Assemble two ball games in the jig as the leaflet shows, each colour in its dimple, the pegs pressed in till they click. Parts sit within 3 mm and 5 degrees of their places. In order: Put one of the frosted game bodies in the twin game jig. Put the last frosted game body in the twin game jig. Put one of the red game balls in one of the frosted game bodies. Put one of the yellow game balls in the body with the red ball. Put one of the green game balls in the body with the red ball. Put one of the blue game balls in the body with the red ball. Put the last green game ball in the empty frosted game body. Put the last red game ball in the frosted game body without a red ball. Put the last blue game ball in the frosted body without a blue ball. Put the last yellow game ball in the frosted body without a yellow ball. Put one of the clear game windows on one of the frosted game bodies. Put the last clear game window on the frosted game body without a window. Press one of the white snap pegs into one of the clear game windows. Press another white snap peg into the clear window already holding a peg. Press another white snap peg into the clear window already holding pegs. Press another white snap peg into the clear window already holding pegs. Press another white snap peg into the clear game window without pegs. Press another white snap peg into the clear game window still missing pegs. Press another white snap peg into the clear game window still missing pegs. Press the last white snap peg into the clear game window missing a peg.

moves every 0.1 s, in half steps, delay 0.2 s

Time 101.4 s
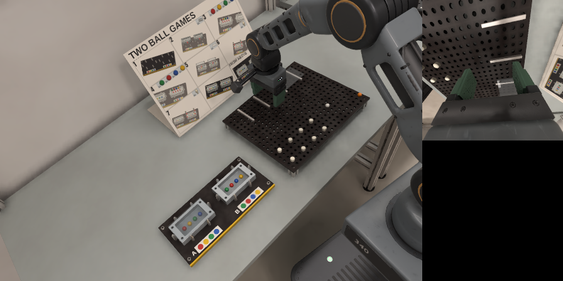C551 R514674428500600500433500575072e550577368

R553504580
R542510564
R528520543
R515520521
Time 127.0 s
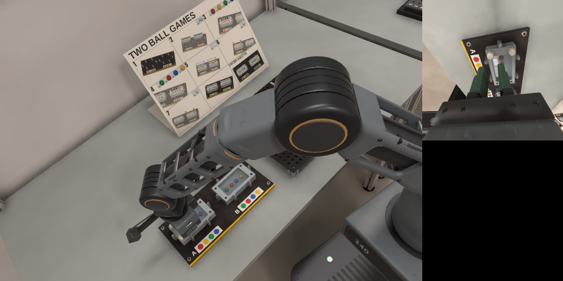C551 R456677331500600502433499574022e524574323

R583500573
R581500571
R581500571
R583500573
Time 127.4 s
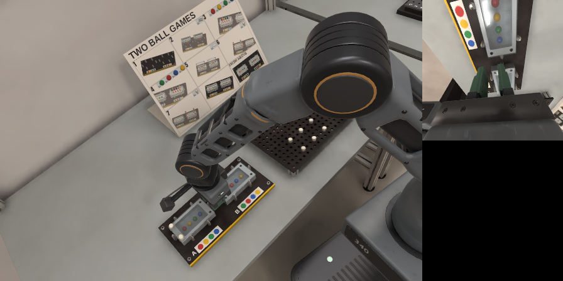C551 R474676346500600501433499574022e533567330

R583500573500502500500
R583500571
R581500573
R581500573500500498500
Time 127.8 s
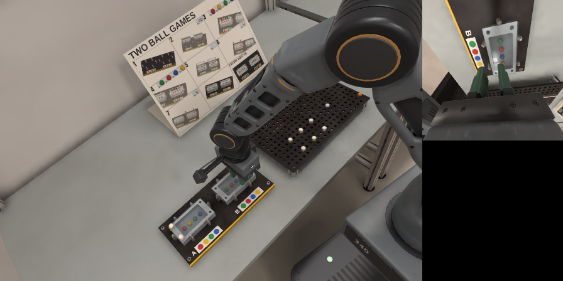C551 R492676362499600501433499575022e542562337

R581500573
R581500571
R579502569
R564510558
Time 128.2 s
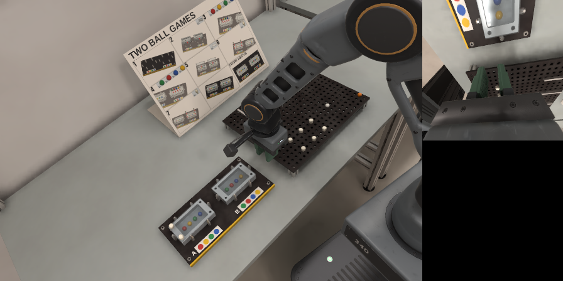C551 R510676377500600501433499575022e551560343

R541522539
R523522521
R508510510
hold
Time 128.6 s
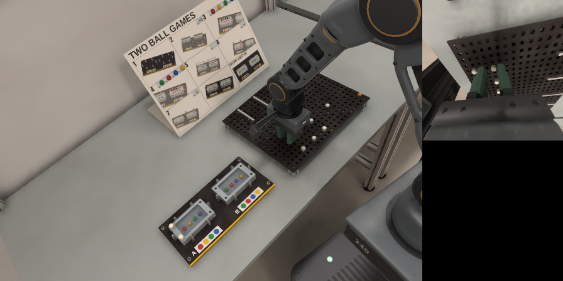C551 R522679387500600501433499575022e553562349

hold
hold
R500508500
R500518500
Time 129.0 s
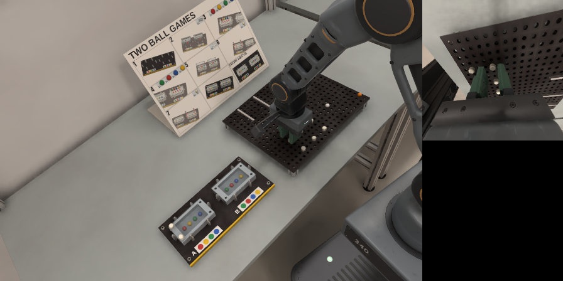C551 R522680388500600501433499575022e553562349

R500522500
R500520500
hold
hold
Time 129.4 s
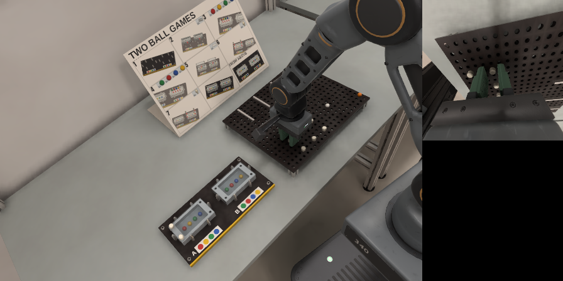C551 R522684388500600501433499575022e551564352

R500500500
hold
R500500500500500500478
hold
hold
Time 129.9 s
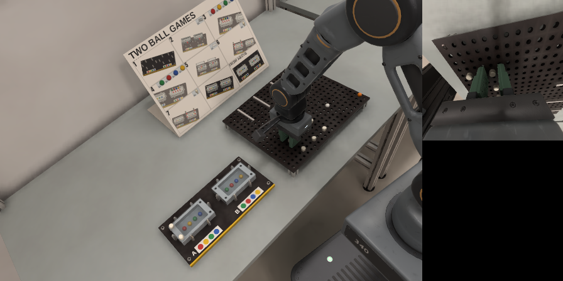C551 R522684388500600501433499575022e551564352

hold
hold
hold
R500496500
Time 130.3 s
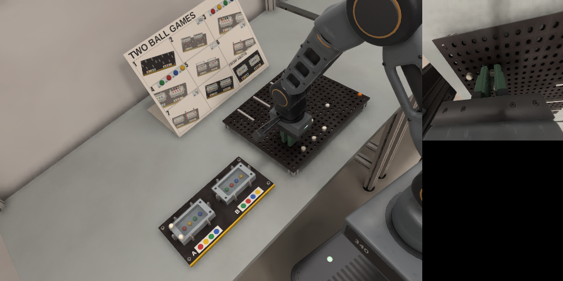C551 R522684388500600501433499575010e551564352

R500478500
R496458498
R475444485
R451446470
R430462455
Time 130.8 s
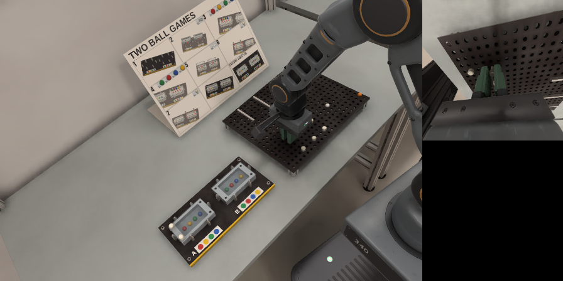C551 R521678388500600501434499575010e554561347

R418482445
R412496441
R412500441
R412502441
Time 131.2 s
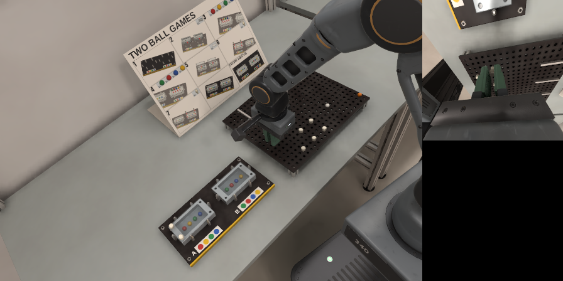C551 R506671378500600502433499575010e549560340

R412502441
R410502441
R412502443
R412502441
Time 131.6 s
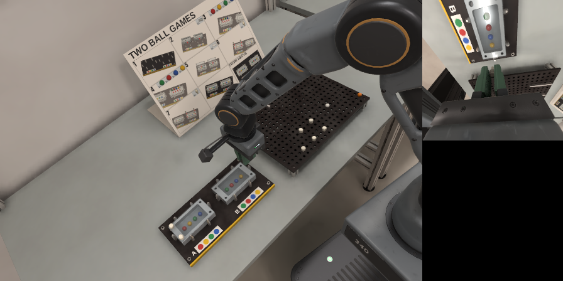C551 R487671365500600502433499575010e539564336

R412504441
R416512445
R424522451
R449534468
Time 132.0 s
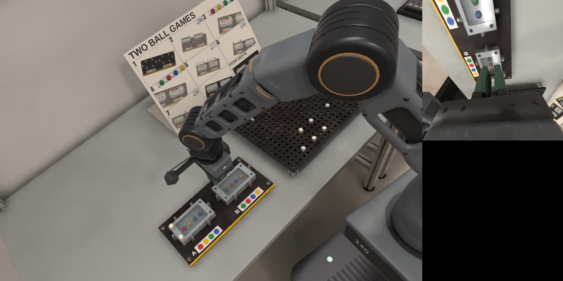C551 R468672353500600501433499575010e529570332

R475538485
R494526496
R498510498
R500502500500498500500
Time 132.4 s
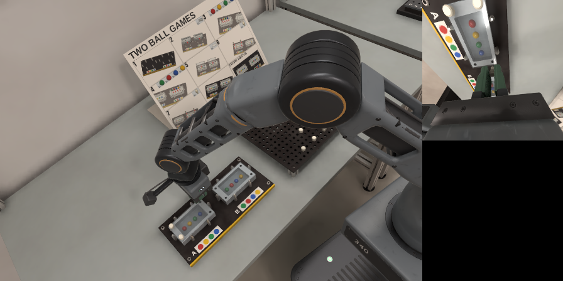C551 R459678347500600501433499575010e523576330

hold
hold
hold
hold
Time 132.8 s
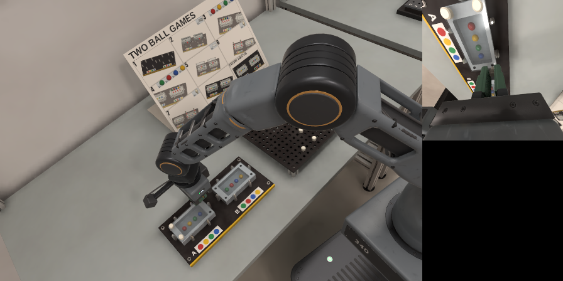C551 R459679347500600501433499574010e522577330

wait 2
R500504500
R500508500
R500512500
R500514500
R500516500
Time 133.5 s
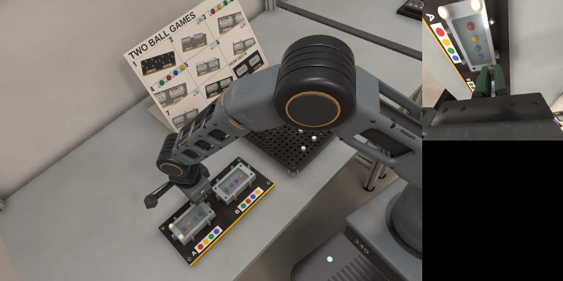C551 R459680347500600501433499574010e522577331

R500518500
R500518500
R500520500
R500518500
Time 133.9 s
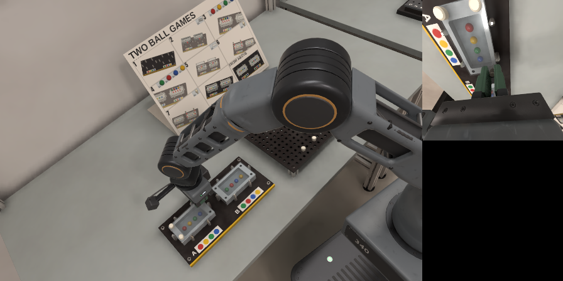C551 R458683347500600501433499574010e521579331

R500516500
R500514500
R500506500
R500498500
R500496500
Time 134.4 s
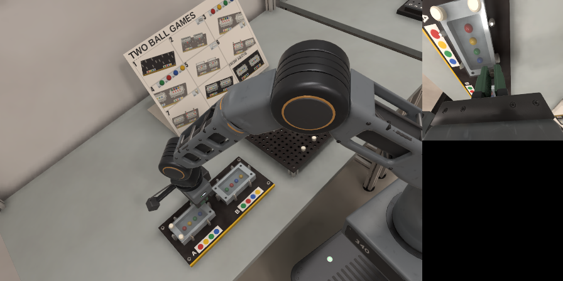C551 R458683347500600501433499574010e521579331

hold
hold
hold
hold
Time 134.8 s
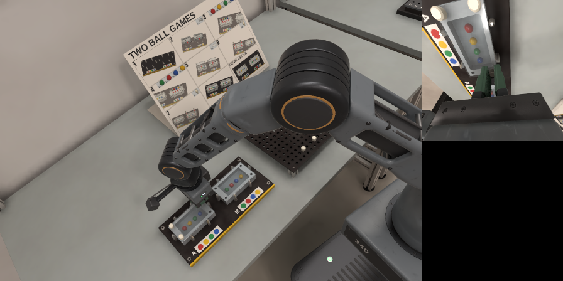C551 R458683347500600501433499574010e521579331

R500498500500500500514
R500498500500500500512
hold
hold
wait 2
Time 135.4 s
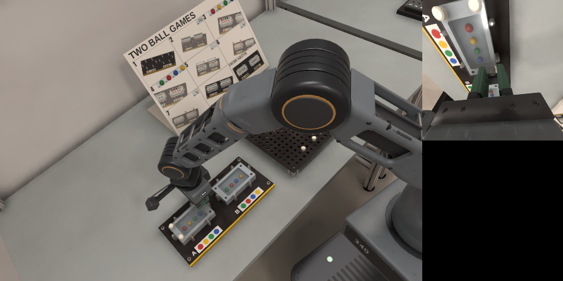C551 R458682347500600501433499574024e521579331

R502498500
R506484502
R516468507
R543470520
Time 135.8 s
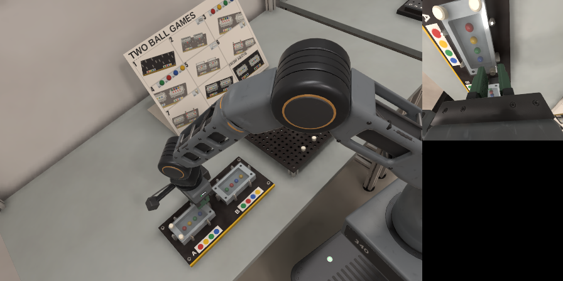C551 R459681347500600501433499574022e522578331

R569480533
R586490541
R590494541
R592498543
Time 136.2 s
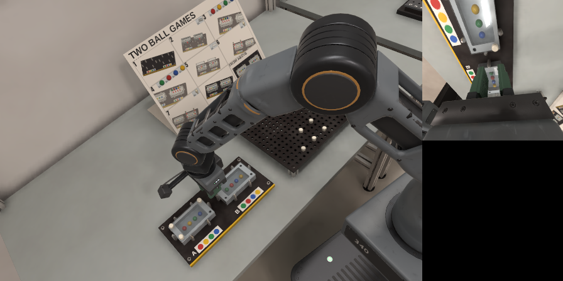C551 R472676353500600501433499574022e531569333

R592498543
R590500543
R590500543500502500500
R592500543
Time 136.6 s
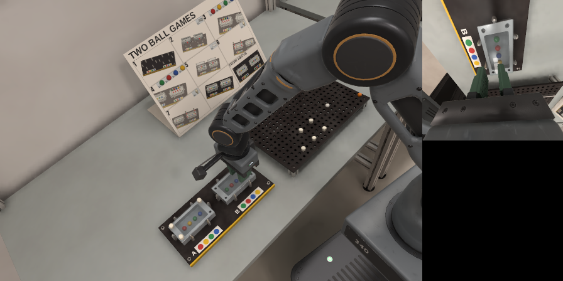C551 R492676362500600501433499574022e541563336

R592498543
R590500543
R590500545
R588502543
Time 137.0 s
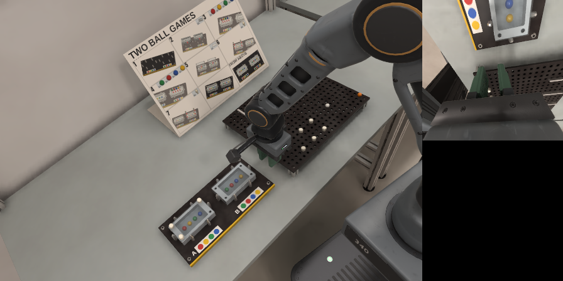C551 R511676371499600501433499575022e551559340

R579506537
R557516526
R533522517
R514516509
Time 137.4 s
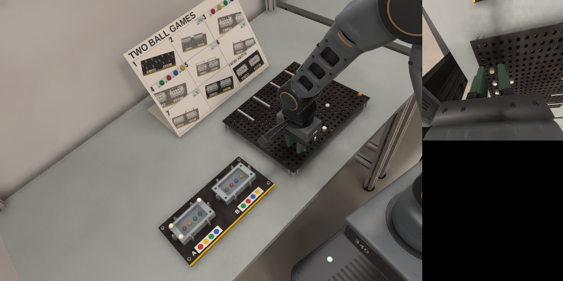C551 R528678379499600501433499575022e558558343

hold
R500500500
hold
R500502500
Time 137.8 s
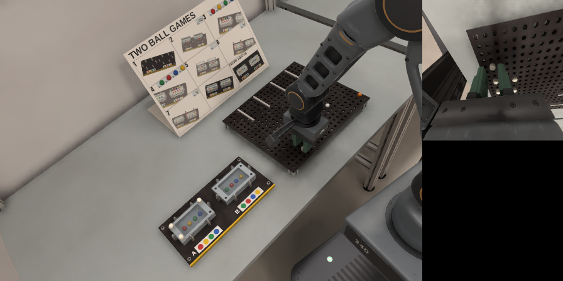C551 R530680380500600501433499575022e557558345

R500508500
R500516500
R500520500
R500520500
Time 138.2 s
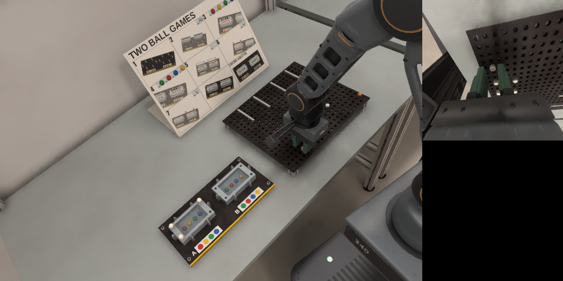C551 R530682380500600501433499575022e556559346

R500512500
hold
hold
R500500500500500500478
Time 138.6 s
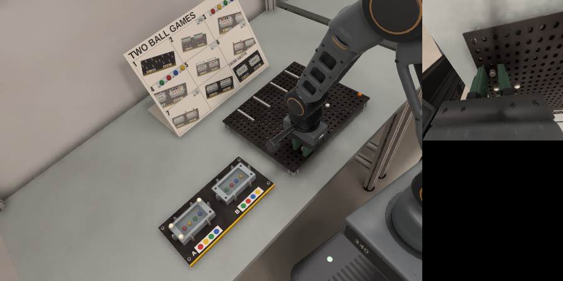C551 R530685380500600501433499575022e555561348

hold
hold
hold
hold
hold
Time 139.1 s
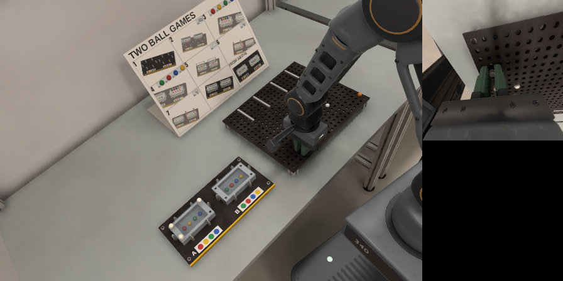C551 R530685380500600501433499575010e555561348

R500496500
R500476500
R496456498
R475446485
R451446470
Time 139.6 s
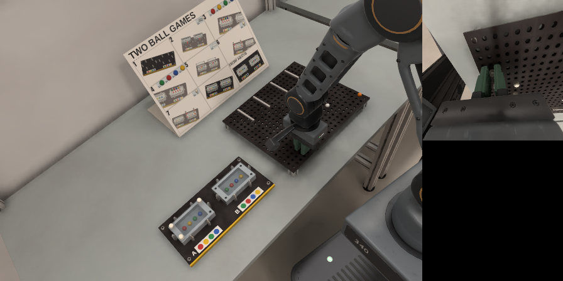C551 R530681380500600501433499575010e557558345

R430462455
R418482447
R410496443
R408500443
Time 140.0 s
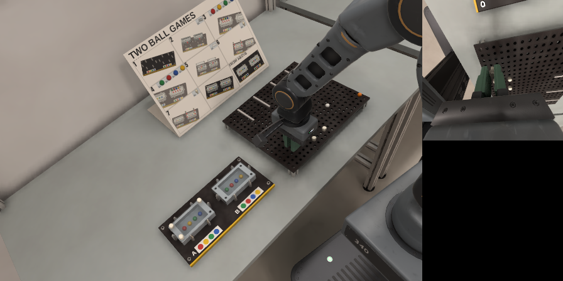C551 R518672373500600502433499575010e556556336

R410502443
R410502443
R410502443
R410502441
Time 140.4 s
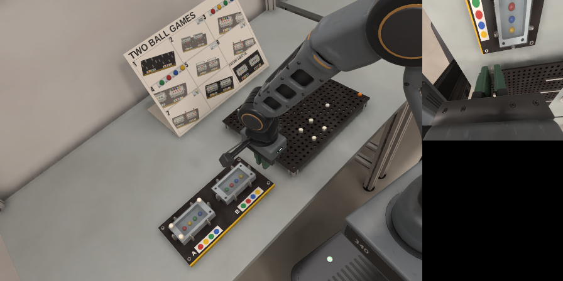C551 R499671361500600501433499575010e547559333

R410504441
R410506443
R414512447
R424522453
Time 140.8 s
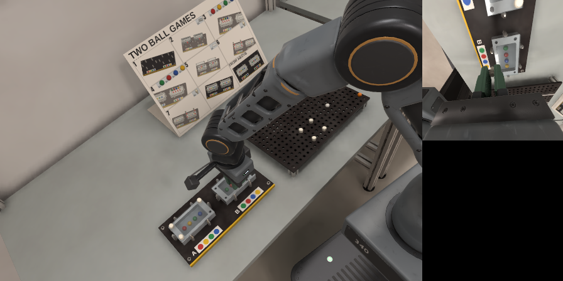C551 R480671348500600501433499575010e536564329

R449534468
R473540483
R492528494500498502500
R498510500
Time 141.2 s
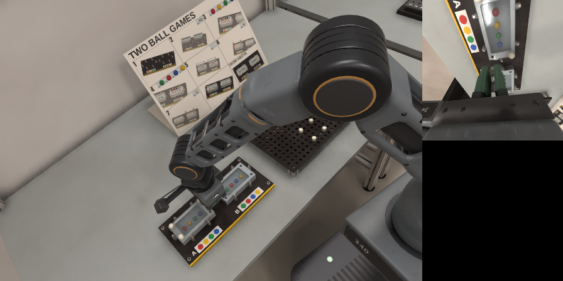C551 R466677340500600501433499575010e527571327

hold
hold
hold
hold
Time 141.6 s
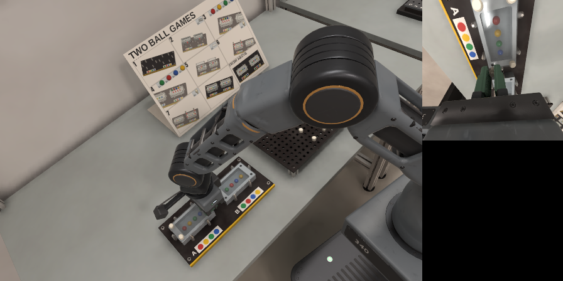C551 R465679339499600501433499574010e526572327

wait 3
R500502500
R500504500
R500508500
R500512500
R500516500
R500516500
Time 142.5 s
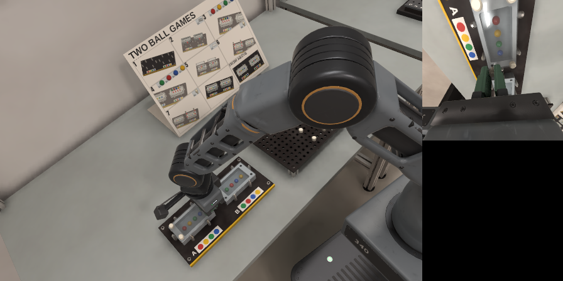C551 R465680339499600501433499574010e525573327

R500518500
R500518500
R500518500
R500516500
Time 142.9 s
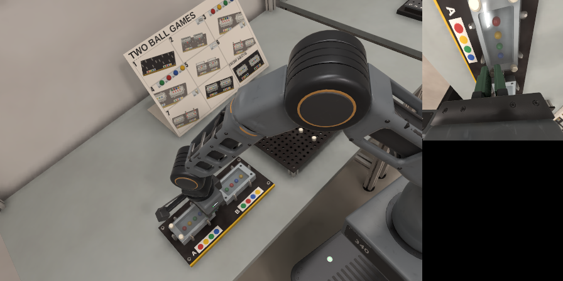C551 R465683339499600501433499574010e524574327

R500514500
hold
R500506500
R500498500
R500496500
